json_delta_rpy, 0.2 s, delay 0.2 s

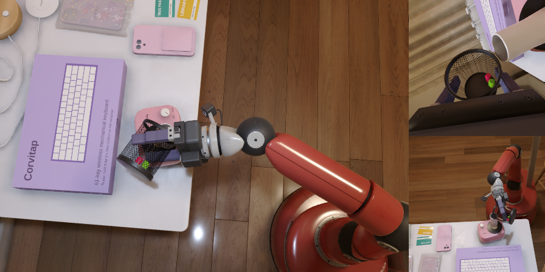R 643 -137 188, 97 16 -16, -19 18 -97, 80. Camera 514 29 996, 1 -24 -97, -100 -8 1

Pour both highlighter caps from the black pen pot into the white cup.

{"arm": {"position": {"x": -1.4, "y": -3.0, "z": 3.1}, "rotation": {"roll": 3.5, "pitch": -1.6, "yaw": 0.0}, "grip": 0.67}}
